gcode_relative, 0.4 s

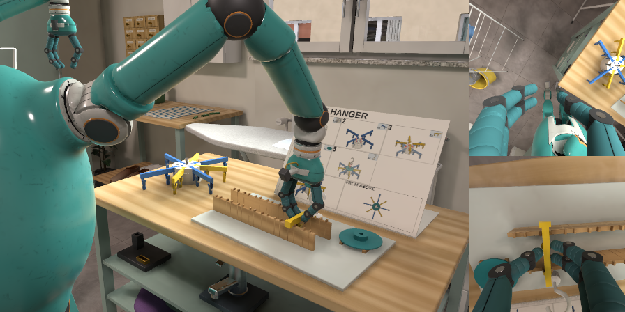R 159 -627 69, 5 5 -100, 56 82 7, 11, tips 0 -15 145, 12 14 147, -12 13 147. L 491 128 387, 0 0 -100, 0 -100 0, 30, tips 0 24 146, 12 -23 147, -12 -23 147. Base. Camera -675 -609 453, 95 15 -28, 16 -99 0

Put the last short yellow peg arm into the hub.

T1 G91 G1 X0.0 Y0.0 Z0.0 A0.0 B0.0 C0.0 S0.0
T1 M100 (thumb) 0.0 5.3 -2.0
T1 M100 (index) 0.0 -4.0 -1.1
T1 M100 (middle) 0.0 -5.3 -1.9
T2 G91 G1 X0.0 Y0.0 Z0.0 A0.0 B0.0 C0.0 S29.4
